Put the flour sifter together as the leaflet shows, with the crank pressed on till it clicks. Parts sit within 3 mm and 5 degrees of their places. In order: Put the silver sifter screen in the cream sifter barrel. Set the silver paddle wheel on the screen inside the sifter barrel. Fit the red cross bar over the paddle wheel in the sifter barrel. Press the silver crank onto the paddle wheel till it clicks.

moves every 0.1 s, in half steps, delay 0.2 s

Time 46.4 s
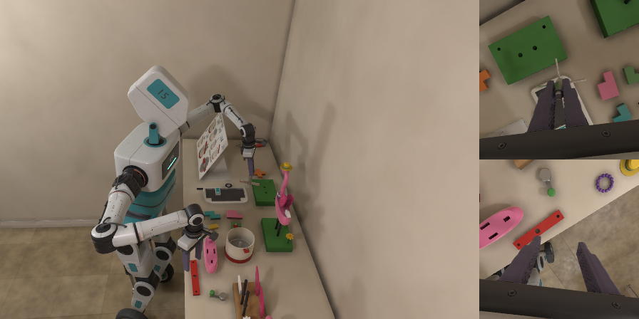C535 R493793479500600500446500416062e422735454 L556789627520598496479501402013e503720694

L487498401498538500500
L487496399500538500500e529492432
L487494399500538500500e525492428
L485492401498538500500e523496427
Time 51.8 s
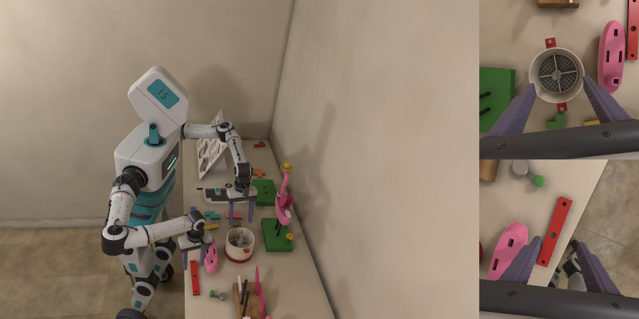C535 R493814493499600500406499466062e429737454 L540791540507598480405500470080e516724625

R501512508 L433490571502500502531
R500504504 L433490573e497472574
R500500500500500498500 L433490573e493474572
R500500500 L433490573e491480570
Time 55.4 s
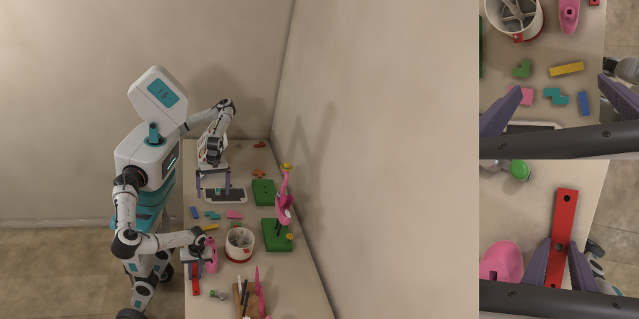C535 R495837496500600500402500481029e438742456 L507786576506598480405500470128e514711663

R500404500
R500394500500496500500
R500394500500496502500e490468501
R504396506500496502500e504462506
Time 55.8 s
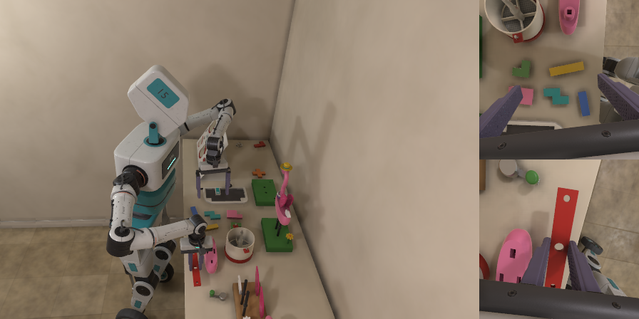C535 R495819496501600500402501480029e433739455 L507786576506598480405500470128e514712663

R513400513500496502500
R526420522500496500500
R542444533500496500500
R561468549500496500500
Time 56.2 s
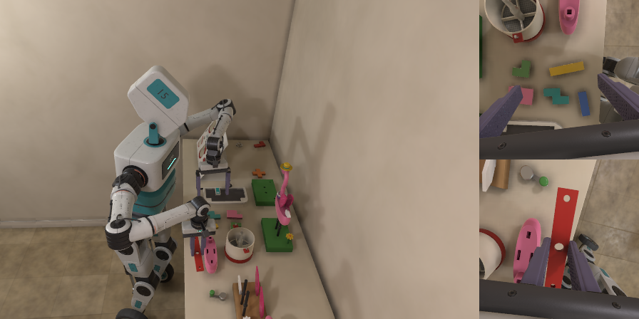C535 R497796497500600500403500477029e433732456 L507786576506598480405500470128e514712663

R574486561500496500500
R581498568500496500500
R583500568500496498500e590478557
R583500568500496498500e584484560
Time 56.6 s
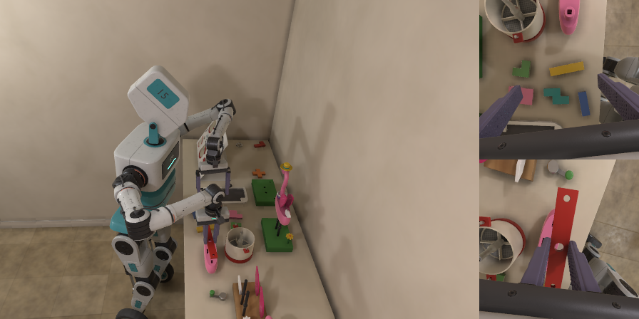C535 R510790509499600500404499474029e448725462 L507786576506598480405500470128e514712663

R583500568500494498500e579488566
R583502570
R581504566500496498500
R570510557500496498500
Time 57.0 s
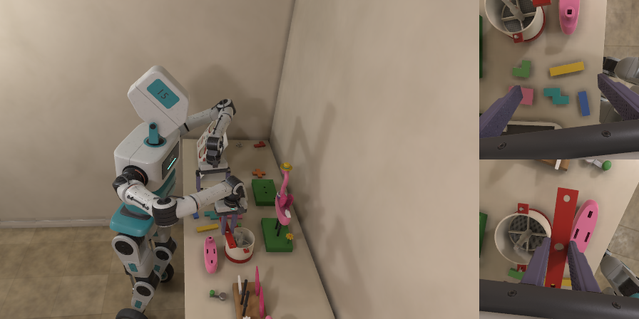C535 R528790524499600500405499470029e468721476 L507786576506598480405500470128e514712663

R555518544
R536528527
R519532513
R508522505
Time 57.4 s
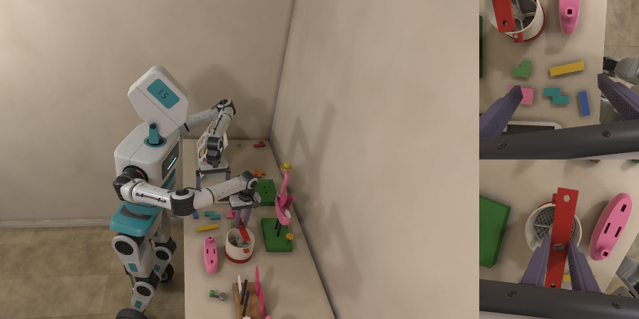C535 R542793535499600500405499468029e481723490 L507786576506598480405500470128e514712663

hold
hold
hold
R500510500500498500500
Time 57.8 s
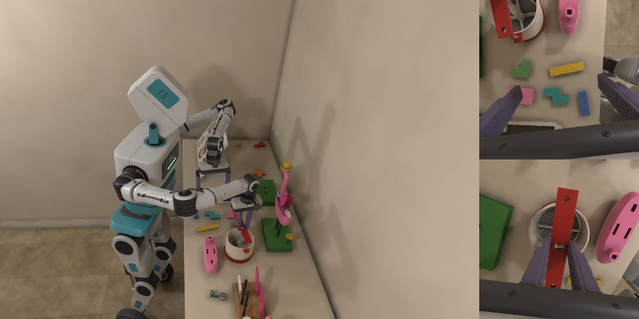C535 R544797537500600500405500468029e483725492 L507786576506598480405500470128e514712663

R502522500
R502526500500498498500
R500524500
R498522498500500500500
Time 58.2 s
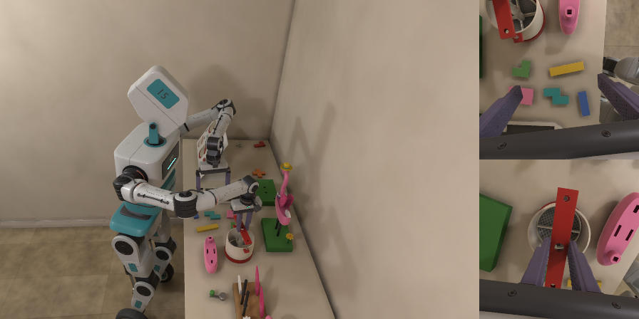C535 R544800537500600500406500467029e484727492 L507786576506598480405500470128e514712663

R500520500
hold
R500510500
hold
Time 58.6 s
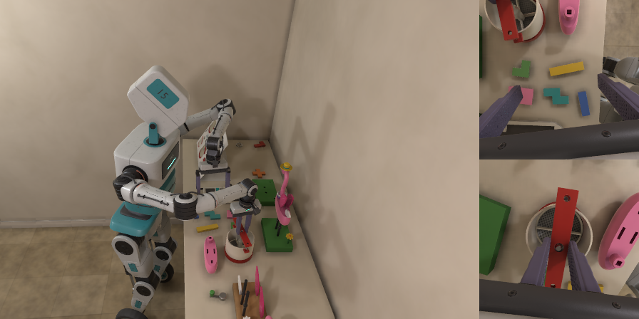C535 R544804536501600500406501467029e484729492 L507786576506598480405500470128e514712663

hold
R500498500
R500490500
R502488500
R500492502
hold
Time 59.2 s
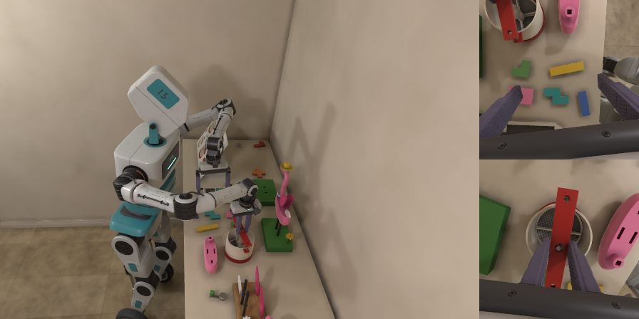C535 R544803536500600500406500467029e484728492 L507786576506598480405500470128e514712663

hold
R502504500
R502510500498500500500
R500514500
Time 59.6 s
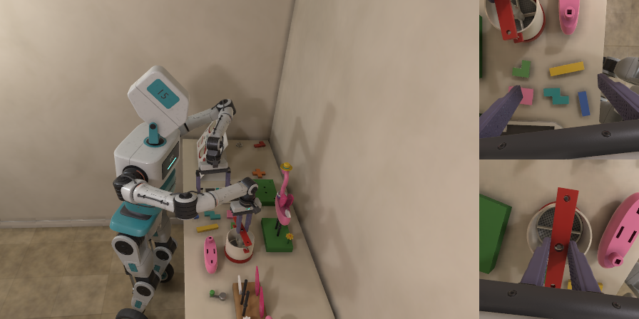C535 R544802537500600500406500467029e484728492 L507786576506598480405500470128e514712663

R500516500
hold
hold
hold
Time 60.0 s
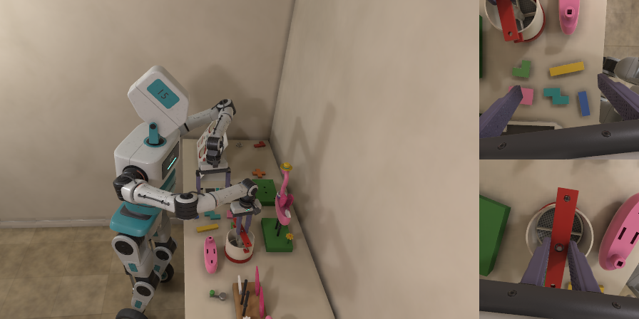C535 R544805537500600499406500467029e484729492 L507786576506598480405500470128e514712663

R498512500
R498524500500502500500
R498528500
R500522500
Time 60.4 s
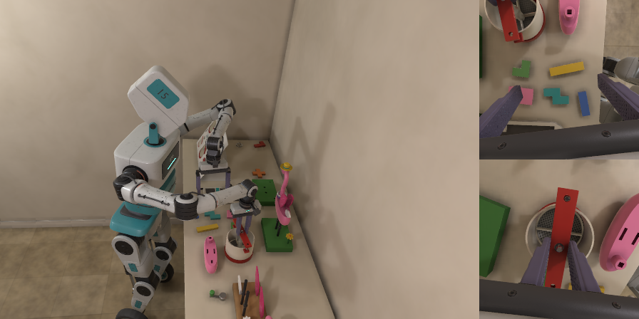C535 R544806537501600499406500467029e484730492 L507786576506598480405500470128e514712663

R500520500
R498518500
R498512500
R500504500
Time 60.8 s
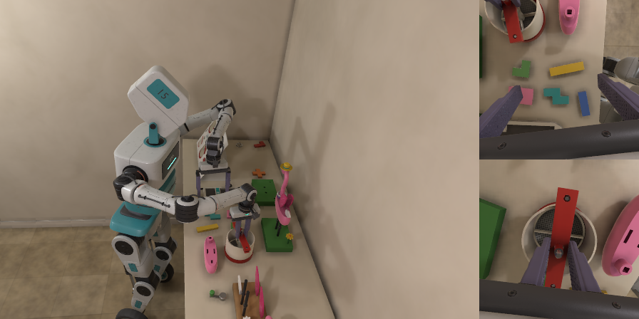C535 R544811537500600499405500468029e485732492 L507786576506598480405500470128e514712663

hold
hold
R500502500500500500519
hold
hold
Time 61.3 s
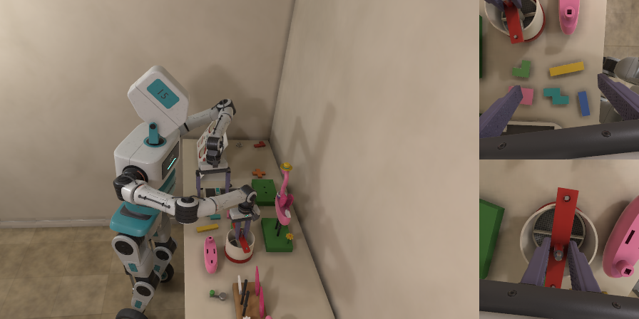C535 R544812537500600499405500468029e485733492 L507786576506598480405500470128e514712663

hold
hold
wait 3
R500478500e498482502
R500454500
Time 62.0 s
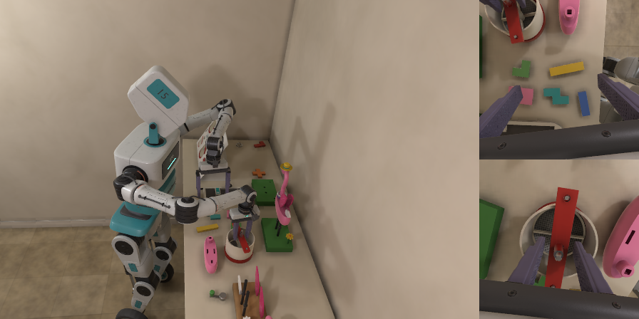C535 R544813537500600500405500468048e485733492 L507786576506598480405500470128e514712663

R500432500
R498424498500502500516
R495434490500514500500
R490452475500526500500
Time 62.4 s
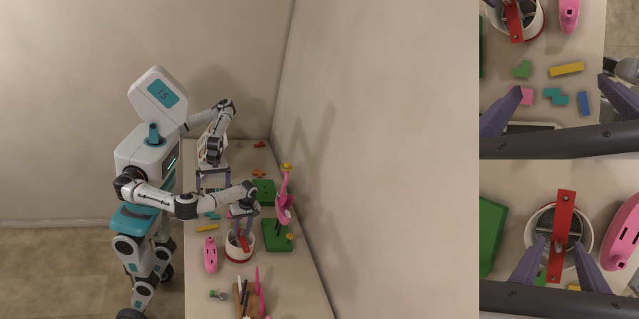C535 R544804537500600499405500468048e484728492 L507786576506598480405500470128e514712663

R479470452500538502500
R469482430500548502500
R464490415500554500500
R462494409500556500500e440490440
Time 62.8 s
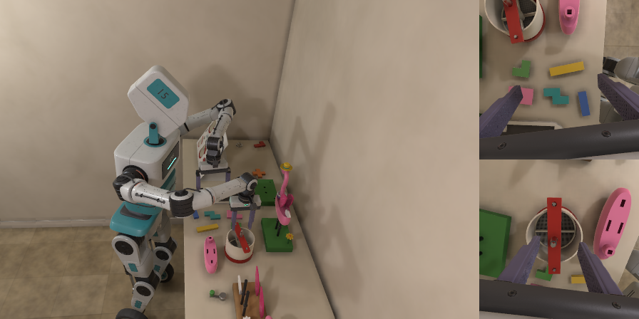C535 R541793531500600499401500485064e480723488 L507786576506598480405500470128e514712663

R463494407500558500500
R465494407500558500500
R469504405500558502500
R475516406500558502500
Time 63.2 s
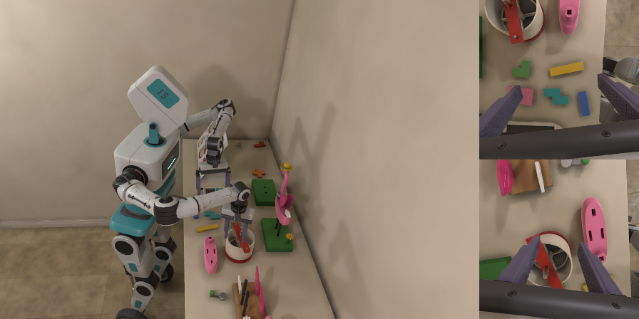C535 R533791512501600500404501527064e467721475 L507786576506598480405500470128e514712663

R480534410500558500500
R484550417500556500500
R491564425500556500500e479522482
R497574436500558500500
